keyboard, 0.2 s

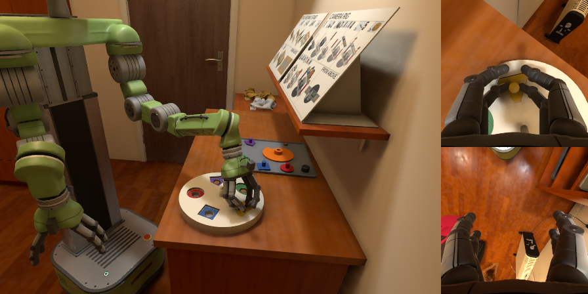R -358 525 433, 0 100 0, 97 0 25, 126, tips 18 -74 147, 18 74 147, -18 74 147, -18 -74 147. L 91 497 583, 26 87 -42, -85 0 -53, 19, tips 18 18 147, 18 -17 146, -18 -16 145, -18 15 145. Base. Camera 551, 2 46 89, 100 -3 0

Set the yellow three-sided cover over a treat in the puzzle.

L> r1 w1 z7 thumb 0 -5 0 index 0 5 0 middle 0 1 1 ring 0 -1 1
